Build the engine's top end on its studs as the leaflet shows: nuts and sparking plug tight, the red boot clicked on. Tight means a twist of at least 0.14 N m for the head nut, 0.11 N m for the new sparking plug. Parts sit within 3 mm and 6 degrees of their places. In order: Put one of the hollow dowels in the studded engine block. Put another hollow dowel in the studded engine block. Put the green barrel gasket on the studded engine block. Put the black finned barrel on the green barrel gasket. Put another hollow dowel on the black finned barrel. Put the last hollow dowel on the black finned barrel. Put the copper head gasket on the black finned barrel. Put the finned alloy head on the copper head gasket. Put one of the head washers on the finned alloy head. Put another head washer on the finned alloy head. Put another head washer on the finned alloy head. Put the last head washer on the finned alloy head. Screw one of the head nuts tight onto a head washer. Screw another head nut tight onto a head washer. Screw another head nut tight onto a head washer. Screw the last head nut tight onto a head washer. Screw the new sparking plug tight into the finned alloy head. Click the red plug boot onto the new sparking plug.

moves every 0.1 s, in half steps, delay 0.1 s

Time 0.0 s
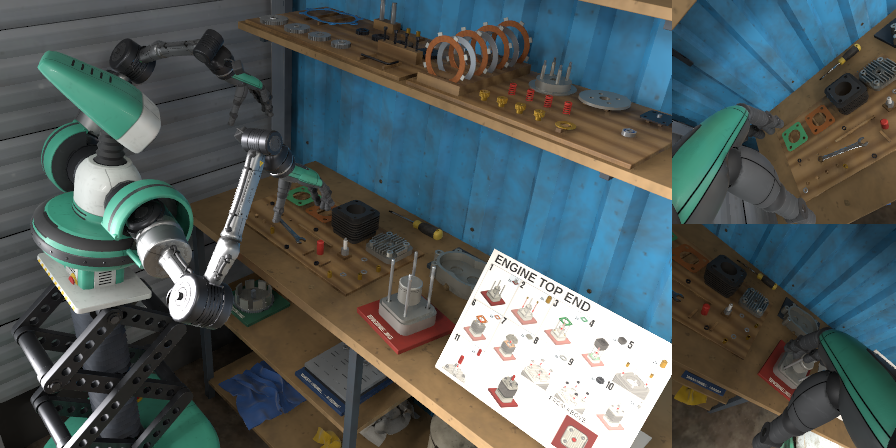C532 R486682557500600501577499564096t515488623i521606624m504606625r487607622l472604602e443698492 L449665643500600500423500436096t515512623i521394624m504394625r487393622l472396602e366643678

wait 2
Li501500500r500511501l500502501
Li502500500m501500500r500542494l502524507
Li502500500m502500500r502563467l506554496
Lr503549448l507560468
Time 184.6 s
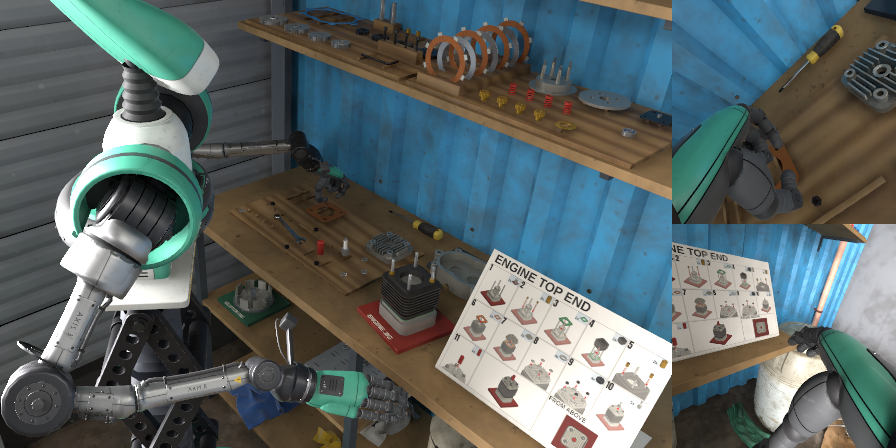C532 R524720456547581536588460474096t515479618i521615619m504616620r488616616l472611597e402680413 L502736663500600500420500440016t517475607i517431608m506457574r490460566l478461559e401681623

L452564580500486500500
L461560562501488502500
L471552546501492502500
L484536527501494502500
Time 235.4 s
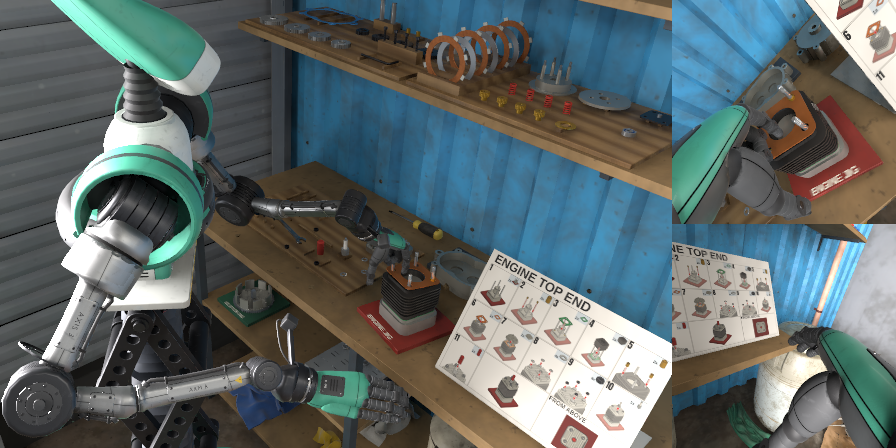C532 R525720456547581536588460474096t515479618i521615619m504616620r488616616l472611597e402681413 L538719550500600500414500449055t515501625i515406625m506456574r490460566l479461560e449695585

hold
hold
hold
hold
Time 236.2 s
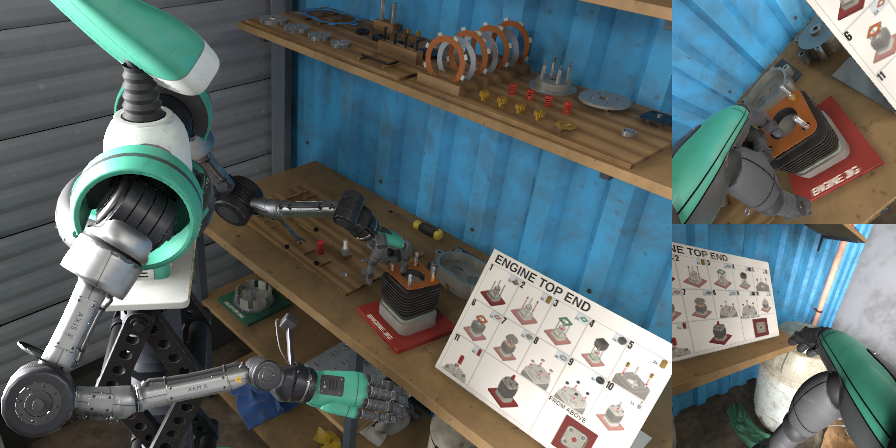C532 R524720456547581536588460474096t515479618i521615619m504616620r488616616l472611597e402681413 L537719550502600501414503449055t515501625i515406625m506456574r490460566l479461560e448695585

L479508503511500482500
L477516501511500482500
L479518500510500484500
L487518500507500489500
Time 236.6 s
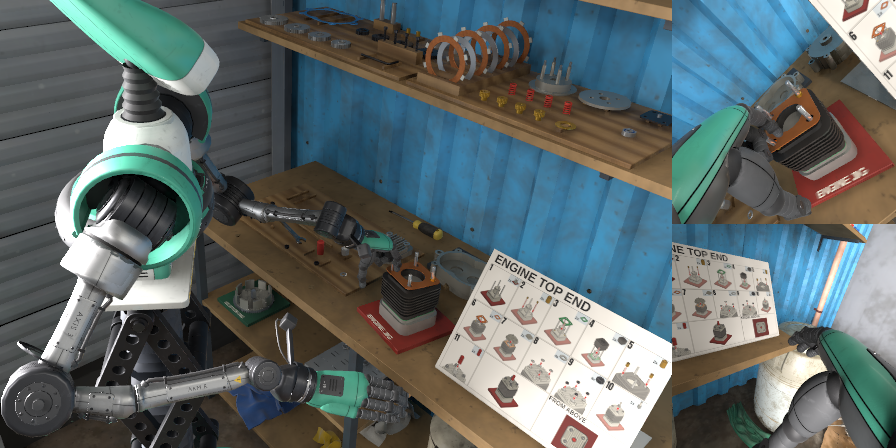C532 R524720456547581536588460474096t515479618i521615619m504616620r488616616l472611597e402681413 L534721551514599509415517450055t515501625i515406625m506456574r490460566l479461560e443697589

L494514500503500495500
L500508503
hold
L500500500
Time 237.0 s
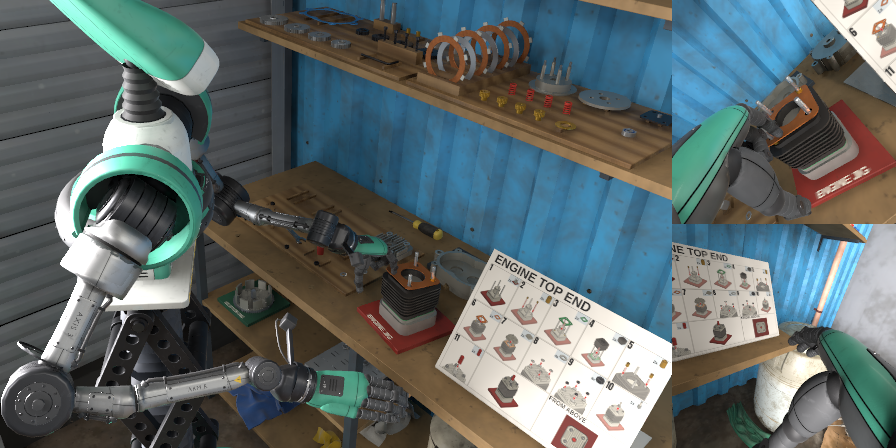C532 R524720456547581536588460474096t515479618i521615619m504616620r488616616l472611597e402681413 L533723551518598511416521450055t515501625i515406625m506456574r490460566l479461560e439698590

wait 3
L501500502
L505500503
hold
hold
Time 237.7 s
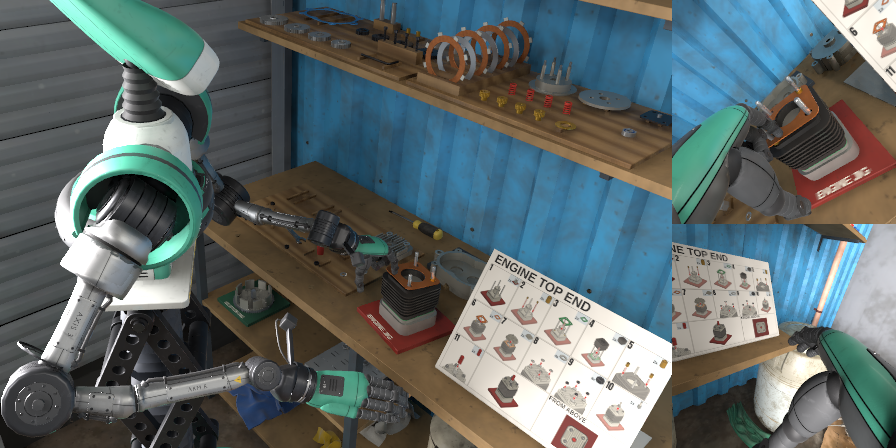C532 R524720456547581536588460474096t515479618i521615619m504616620r488616616l472611597e402681413 L533723552518598511416521450055t515501625i515406625m506456574r490460566l479461560e440698590

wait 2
L498504501
L500506500
L500508500
L500506500
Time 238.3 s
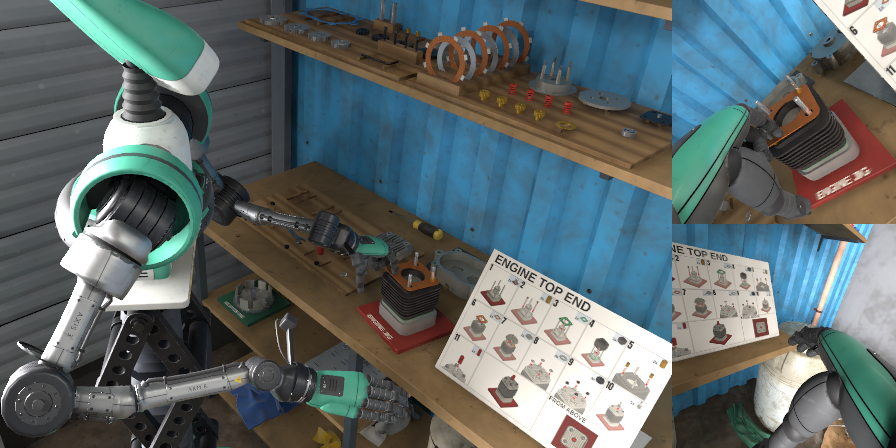C532 R524720456547581536588460474096t515479618i521615619m504616620r488616616l472611597e402681413 L533724552518598511416521450055t515501625i515406625m506456574r490460566l479461560e439698590

L500508500
L500508500498502501500
L500498500500500500500i501500500
hold
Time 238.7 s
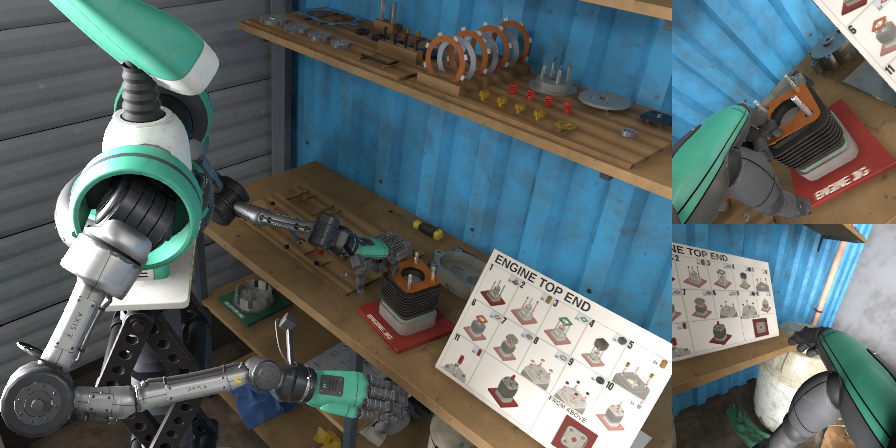C532 R524720456547581536588460474096t515479618i521615619m504616620r488616616l472611597e402681413 L533725551519598511416521451055t515501625i514405625m506456574r490460566l479461560e439698590

L501500502498500501500i501501500
hold
hold
hold
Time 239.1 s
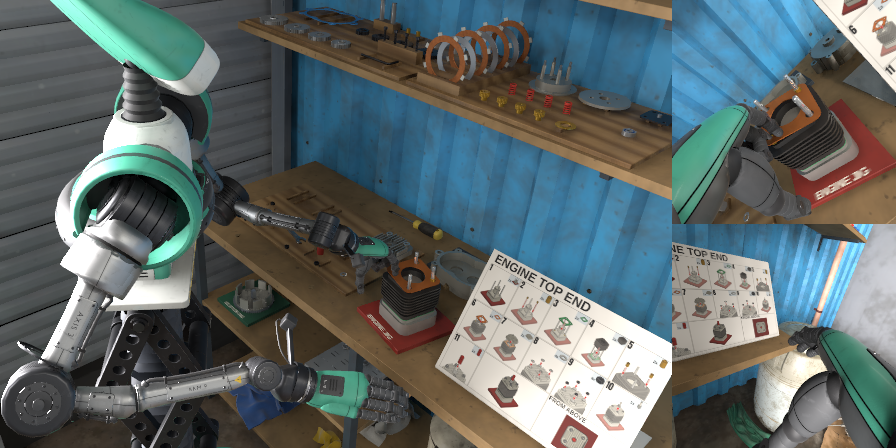C532 R524720456547581536588460474096t515479618i521615619m504616620r488616616l472611597e402681413 L533725552518598510416521450055t515501625i515405625m506456574r490460566l479461560e439698590

hold
L501500504
L502500506i500501501
L502500506
L501498504
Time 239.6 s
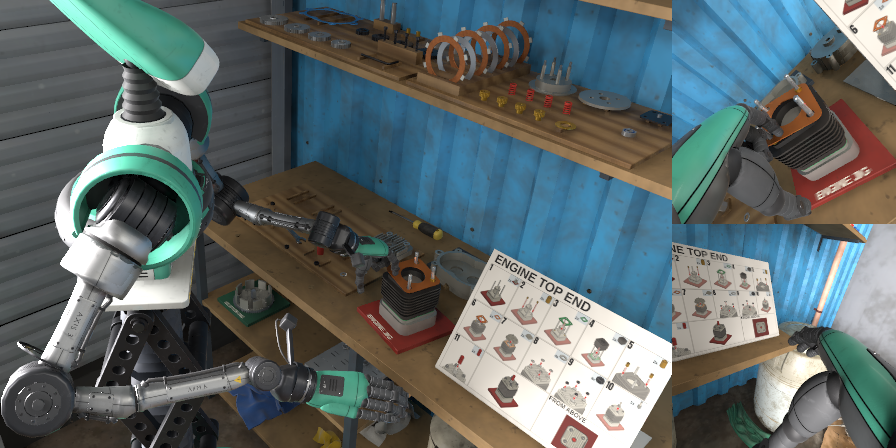C532 R524720456547581536588460474096t515479618i521615619m504616620r488616616l472611597e402681413 L533725552518598510416521451055t515501625i516406625m506456574r490460566l479461560e439698590

L498494504
L490488498i499500500
L485482492500500503500
L499486490495500510500
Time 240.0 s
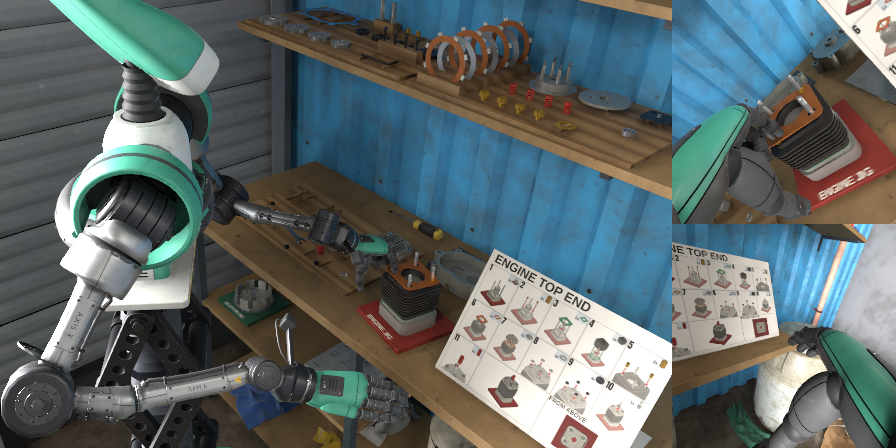C532 R524720456547581536588460474096t515479618i521615619m504616620r488616616l472611597e402681413 L533723553518598510416521450055t515501625i515406626m506456574r490460566l479461560e439698591

L520490493490500516500
L535488494487500524500
L540480495485500526500
L527484495489500518500
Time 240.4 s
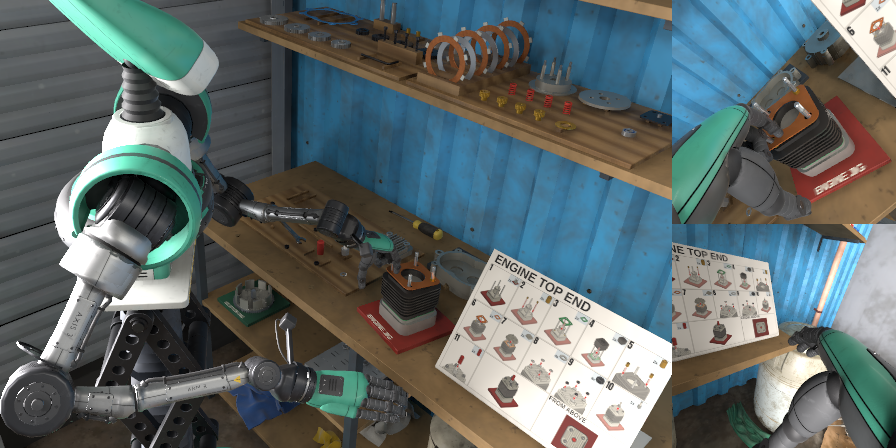C532 R524720456547581536588460474096t515479618i521615619m504616620r488616616l472611597e402681413 L535721551507600505414509450055t515501625i515406626m506456574r490460566l479461560e444697587

hold
L498498501
hold
hold
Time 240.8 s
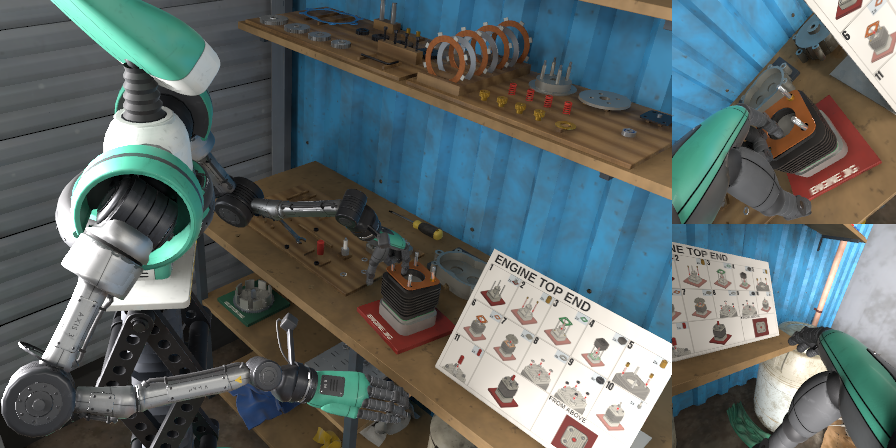C532 R524720456547581536588460474096t515479618i521615619m504616620r488616616l472611597e402681413 L538719550499600500414499450055t515501625i515406626m506456574r490460566l479461560e449695584

hold
hold
L502500499
hold
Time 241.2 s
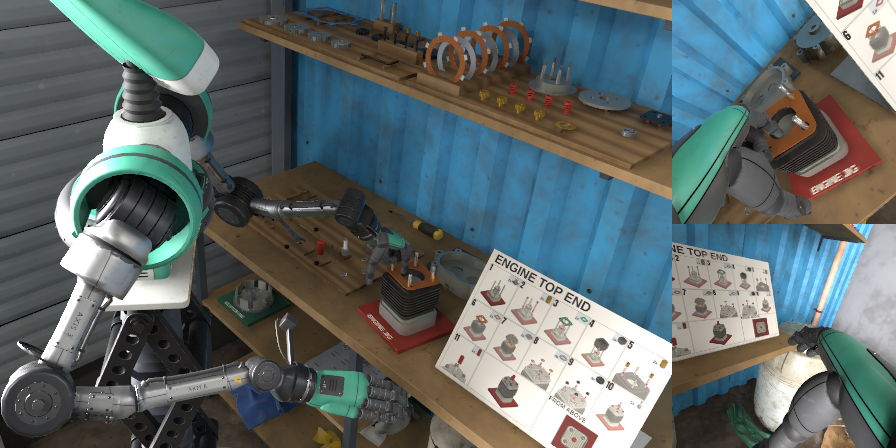C532 R525720456547581536588460474096t515479618i521615619m504616620r488616616l472611597e402681413 L538719550500600500414500450055t515501625i515406626m506456574r490460566l479461560e449695584

L500500500
hold
hold
L496498501502500496500
L488498502506500492500
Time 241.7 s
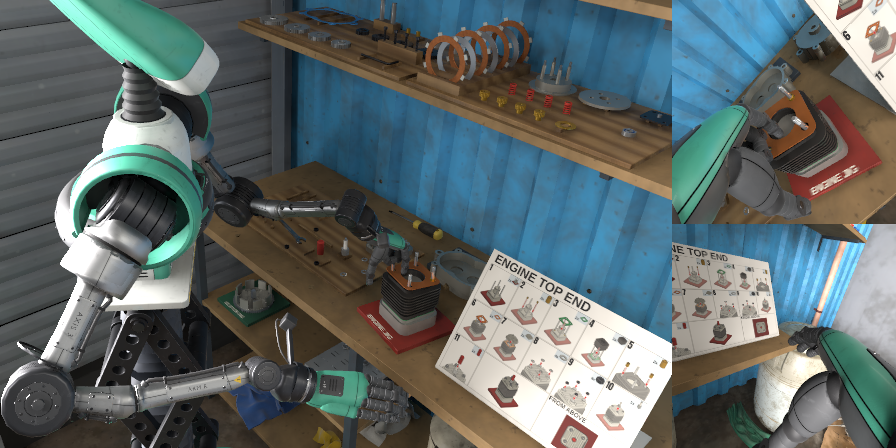C532 R524720456547581536588460474096t515479618i521615619m504616620r488616616l472611597e402681413 L538719550500600500414500450055t515501625i515406626m506456574r490460566l479461560e449695584

L483502501510500487500
L479508502511500482500
L477514501510502481500
L480516501509500482500
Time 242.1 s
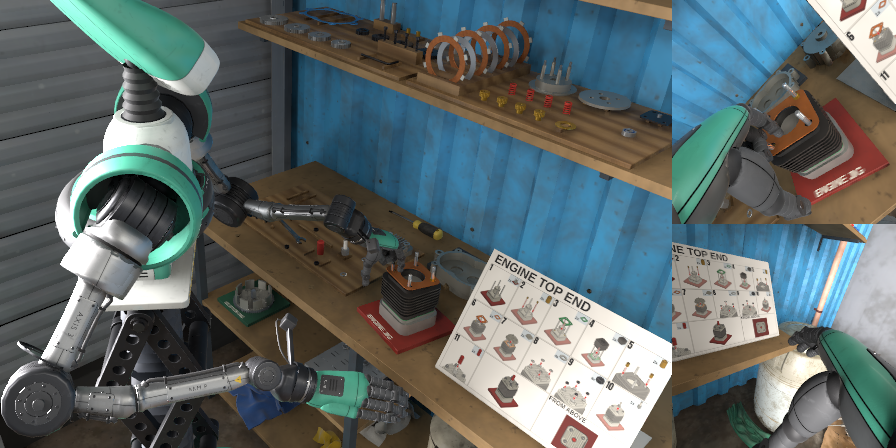C532 R524720456547581536588460474096t515479618i521615619m504616620r488616616l472611597e402681413 L535719551509599506414510450055t515501625i515406626m506456574r490460566l479461560e444697587

L487516500507500489500
L493514501503500495500
L499510498
L500504500
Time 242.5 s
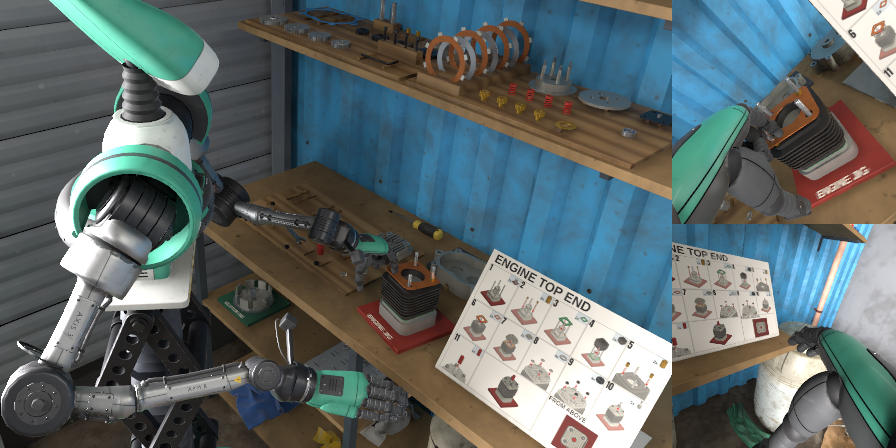C532 R524720456547581536588460474096t515479618i521615619m504616620r488616616l472611597e402681413 L533723551518598510415521451055t515501625i515406626m506456574r490460566l479461560e439698589

hold
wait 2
L501498502
L503498503
L504498505
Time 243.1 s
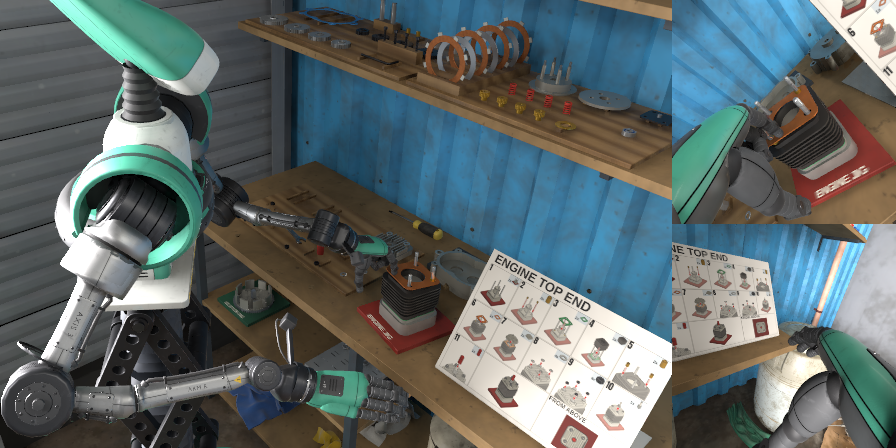C532 R524720456547581536588460474096t515479618i521615619m504616620r488616616l472611597e402681413 L533723551518598510415520451055t515501625i515406626m506456574r490460566l479461560e439698589

hold
hold
hold
L500500500
L500504500
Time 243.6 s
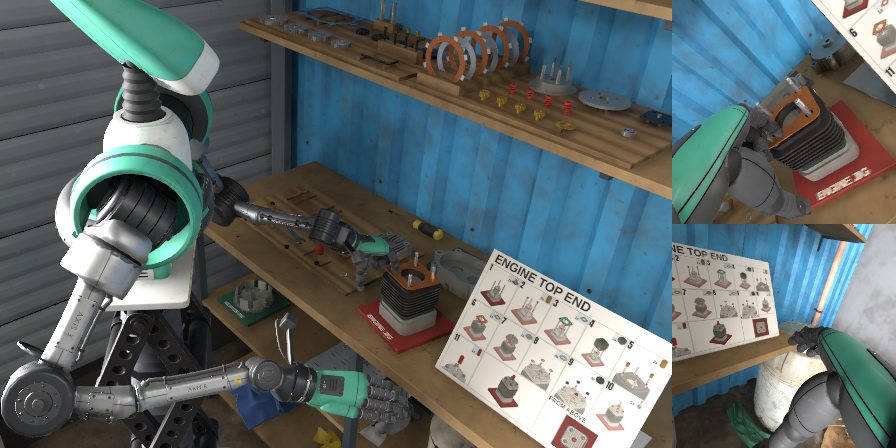C532 R524720456547581536588460474096t515479618i521615619m504616620r488616616l472611597e402681413 L533723552518598510415520451055t515501625i515406626m506456574r490460566l479461560e439698589

L500506500
L500508500
L500506500
L500506500
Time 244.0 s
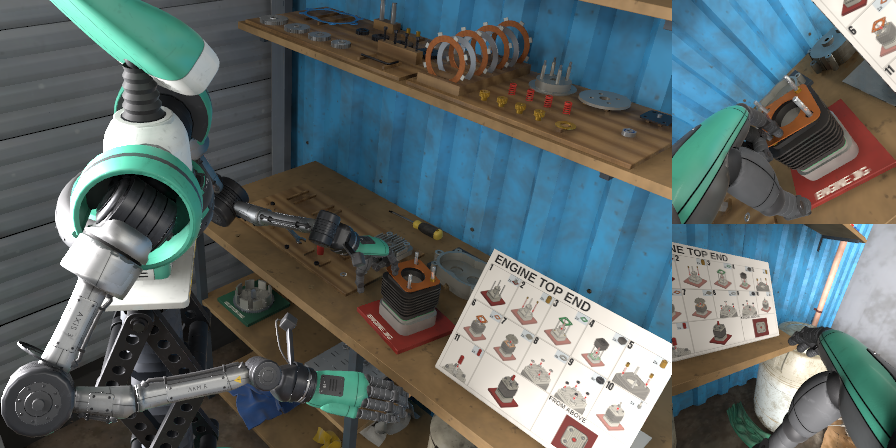C532 R524720456547581536588460474096t515479618i521615619m504616620r488616616l472611597e402681413 L533724552518598510415520451055t515501625i515406626m506456574r490460566l479461560e439698589

L498506501i500500499
L500500500i501500499
hold
hold
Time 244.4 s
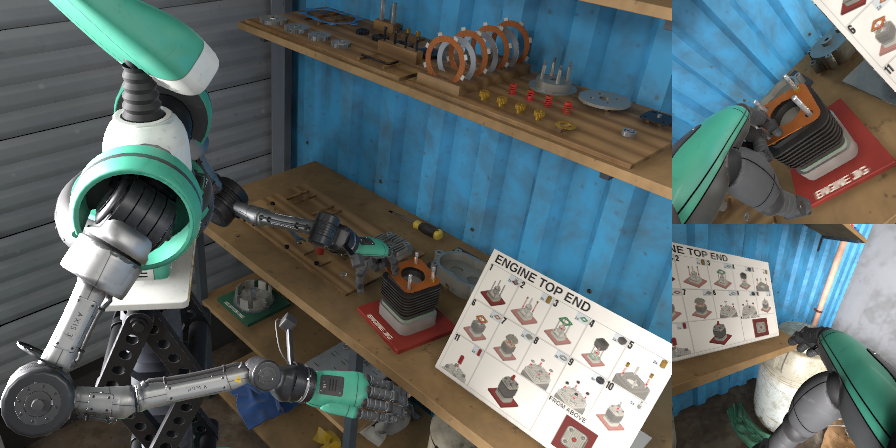C532 R524720456547581536588460474096t515479618i521615619m504616620r488616616l472611597e402681413 L533724552518598510415521451055t515501625i515405625m506456574r490460566l479461560e439698589

hold
hold
hold
L500500503i500501501
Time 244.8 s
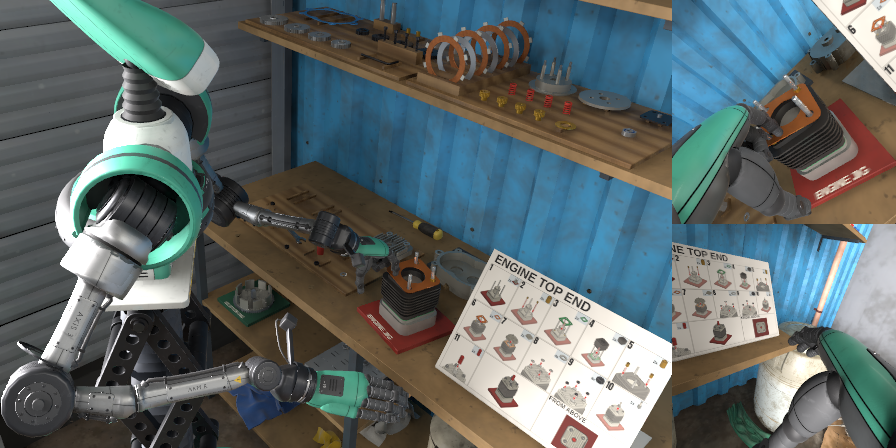C532 R524720456547581536588460474096t515479618i521615619m504616620r488616616l472611597e402681413 L533724552518598510415520451055t515501625i515405625m506456574r490460566l479461560e439698589

L501500504
L501500507
L501500507
L501498507i499500500
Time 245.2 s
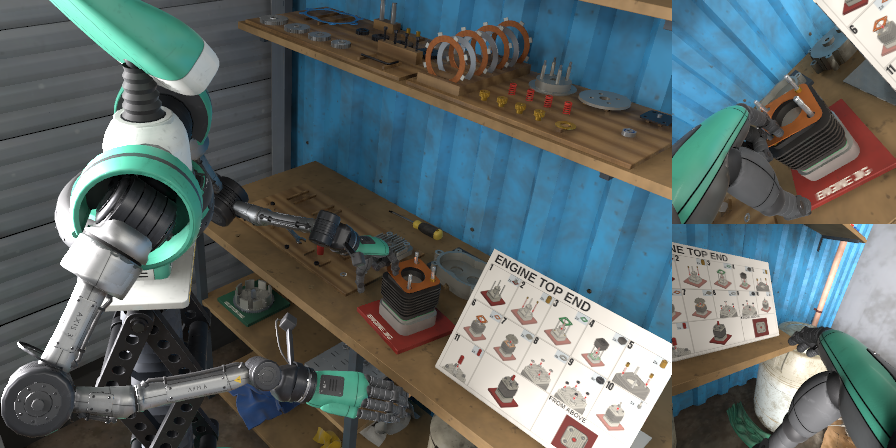C532 R524720456547581536588460474096t515479618i521615619m504616620r488616616l472611597e402681413 L534724552518598510415521451055t515501625i516406626m506456574r490460566l479461560e439698590

L500494503
L492488496
L487482490
L497486490496498508500
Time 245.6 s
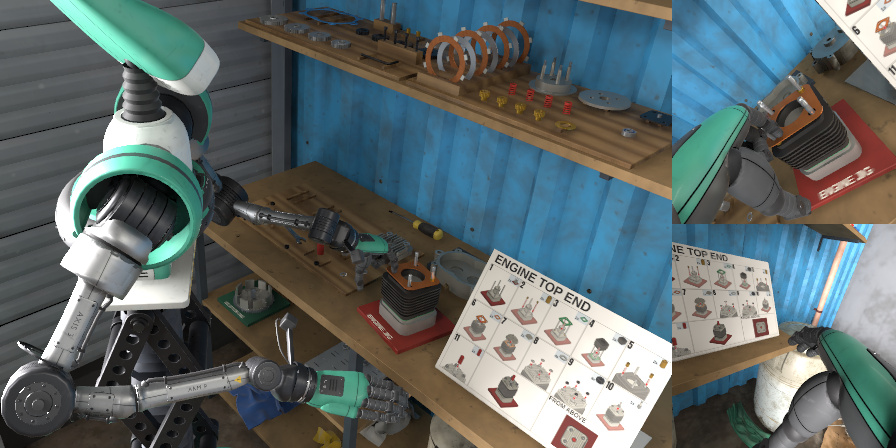C532 R524720456547581536588460474096t515479618i521615619m504616620r488616616l472611597e402681413 L533723552518598510415520451055t515501625i515406626m506456574r490460566l479461560e439698590

L518492493492498515500
L536488496487498522500
L540482498485500526500e560476484
L526484496490502519500e546478495
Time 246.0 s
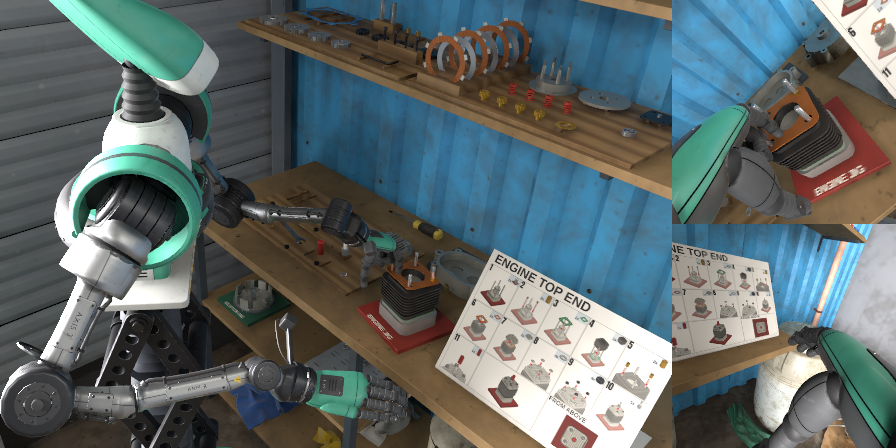C532 R524720456547581536588460474096t515479618i521615619m504616620r488616616l472611597e402681413 L536720551506600504414507449055t515501625i515406626m506456574r490460566l479461560e443697586

L510492499
L500498500498500501500
hold
hold
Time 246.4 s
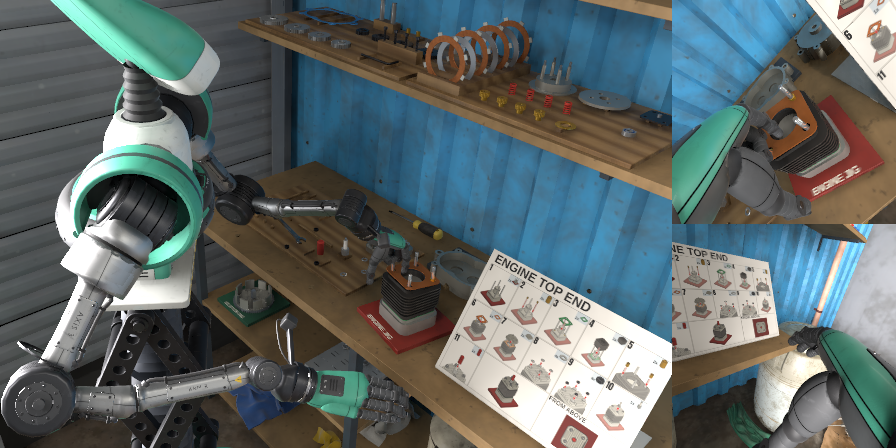C532 R524720456547581536588460474096t515479618i521615619m504616620r488616616l472611597e402681413 L538719550500600500414500449055t515501625i515406626m506456574r490460566l479461560e449694586

L504500499500496497500
L509502498502492496500e510494502
L513504497503490495500e517490504
L513506500505490493500e515490503
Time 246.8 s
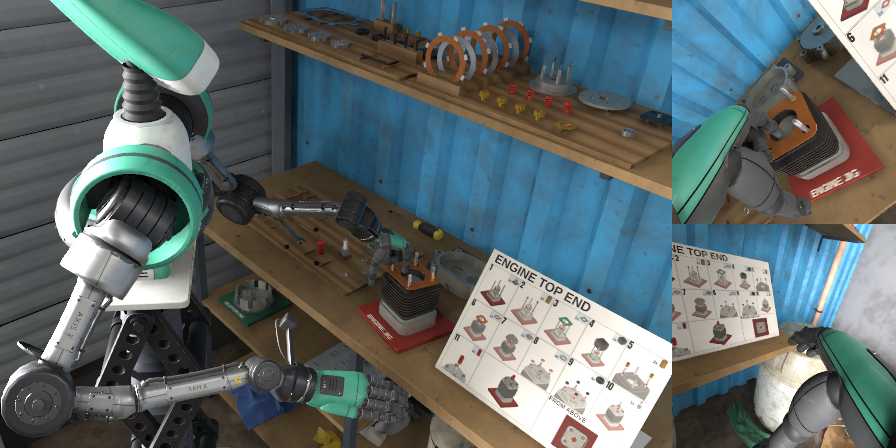C532 R524720456547581536588460474096t515479618i521615619m504616620r488616616l472611597e402681413 L539719550501600501416502446055t515501625i515406626m506456574r490460566l479461560e450694585

L510508499503492495500
L507508499503494497500
L504506499
hold
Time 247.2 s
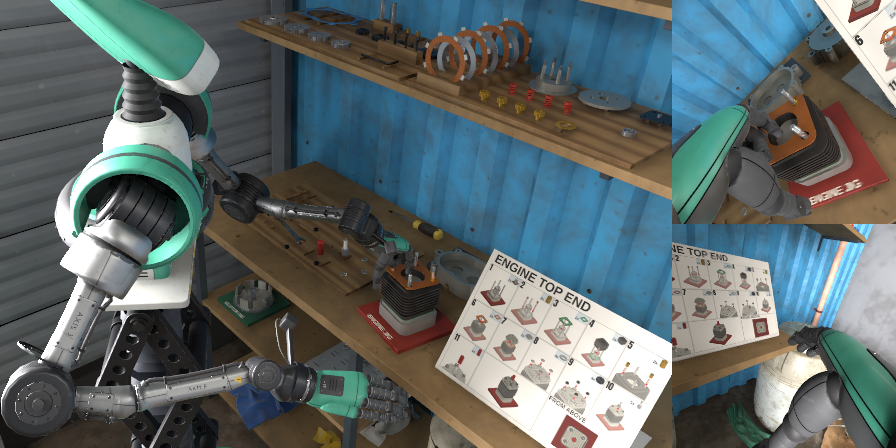C532 R524720456547581536588460474096t515479618i521615619m504616620r488616616l472611597e402680413 L542721550504600504419506442055t515501625i515406626m506456574r490460566l479461560e452693585

hold
hold
L499510498
L499520498
L496516495
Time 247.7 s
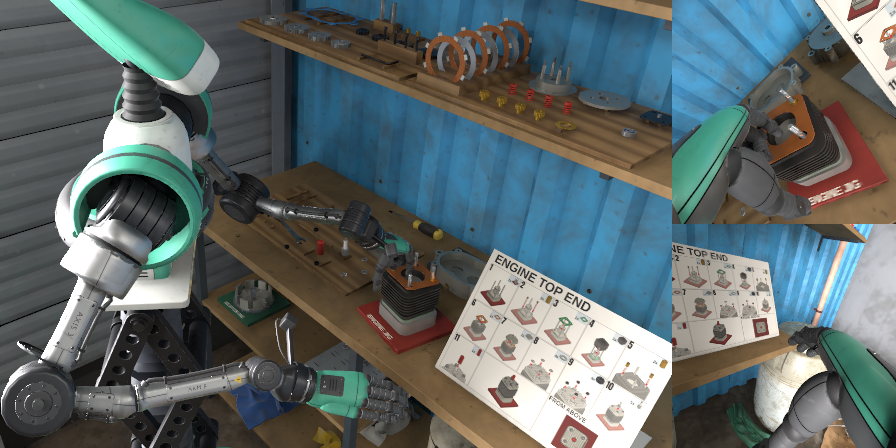C532 R524720456547581536588460474096t515479618i521615619m504616620r488616616l472611597e402681413 L542722550504600504419506442055t515501625i515406626m506456574r490460566l479461560e452693585

L495506494
L496500493499500498500
L496500495
L496500495
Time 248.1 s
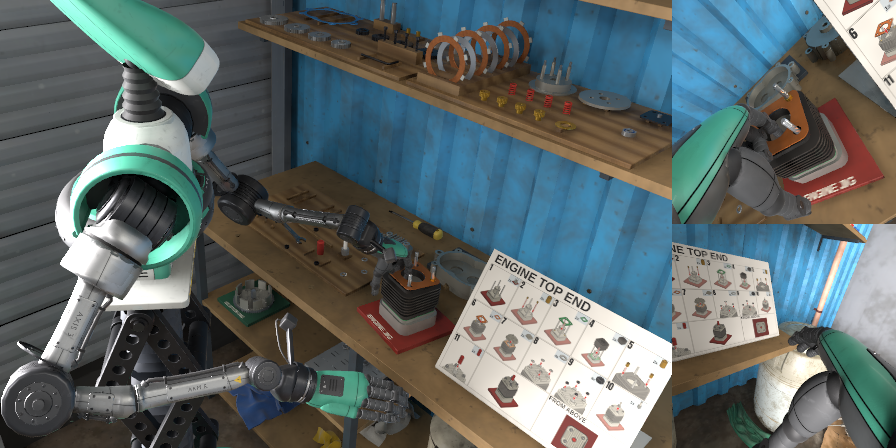C532 R524720456547581536588460474096t515479618i521615619m504616620r488616616l472611597e402681413 L541724548505600503419506442055t515501625i515406626m506456574r490460566l479461560e451694584

hold
L497500497
hold
L503500503
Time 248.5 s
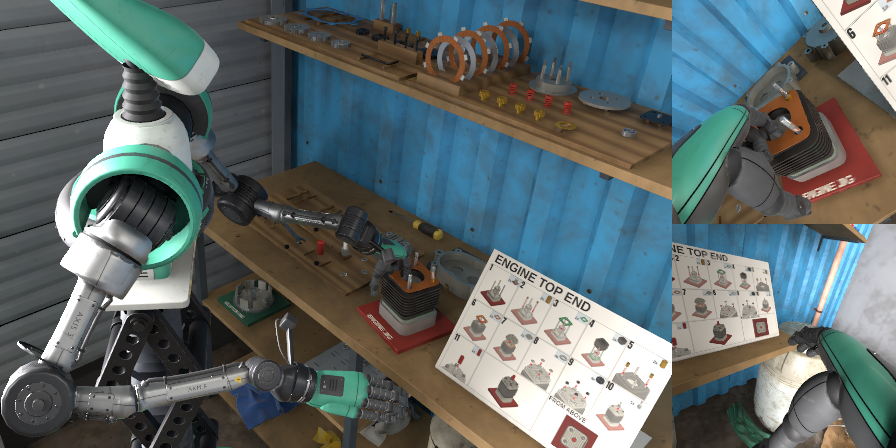C532 R524720456547581536588460474096t515479618i521615619m504616620r488616616l472611597e402681413 L540724548505600503419506442055t515501625i515406626m506456574r490460566l479461560e451694584

L508496509
L509484511
L506476508
L503480503
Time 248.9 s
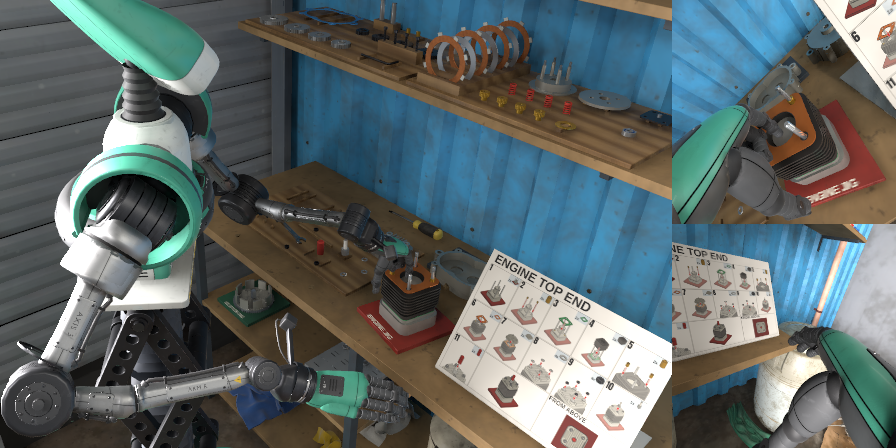C532 R524720456547581536588460474096t515479618i521615619m504616620r488616616l472611597e402680413 L542721549505600503419506442055t515501625i515406626m506456574r490460566l479461560e452693584

hold
L500498500
hold
L501498502t500504500i500496500
L501490507t500505500i500495500
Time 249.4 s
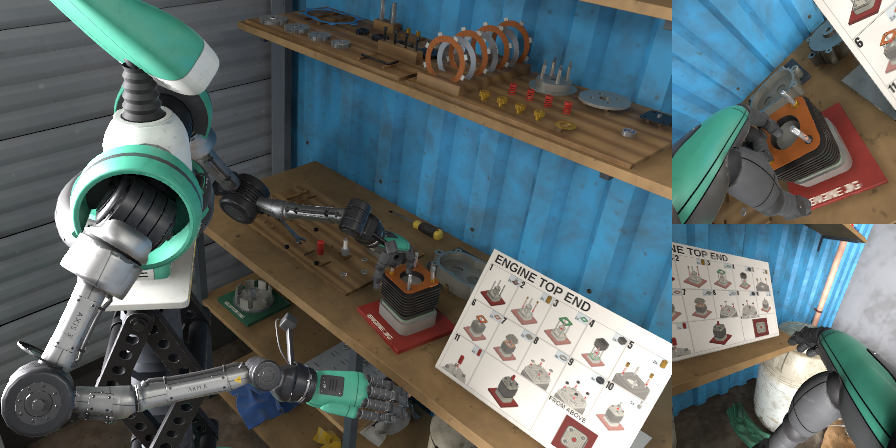C532 R524720456547581536588460474096t515479618i521615619m504616620r488616616l472611597e402681413 L542720550505600504419506442057t515502625i514405626m506456574r490460566l479461560e453693584

L500480516
L500462531500498500500
L502448548
L502444567498498501500e505484540
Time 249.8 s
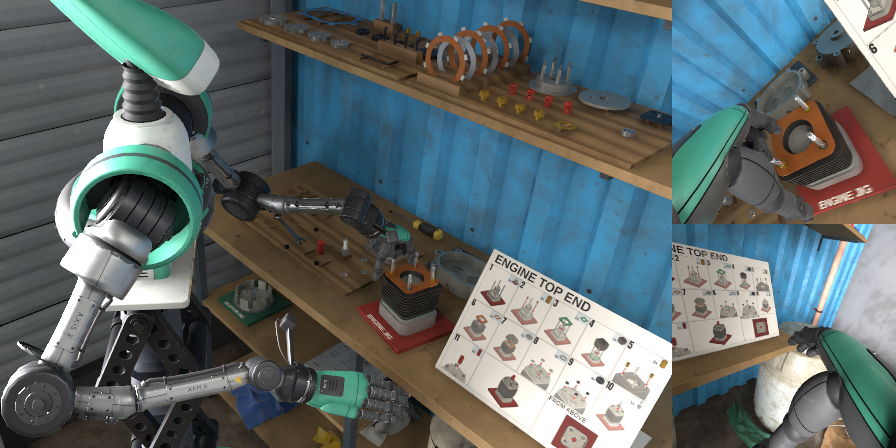C532 R524720456547581536588460474096t515479618i521615619m504616620r488616616l472611597e402681413 L542714554505600504419506441062t515506625i514401626m506456574r490460566l479461560e453692586

L502450582500496503500
L502470592500496503500
L502496598498496501500
L503526602498496501500
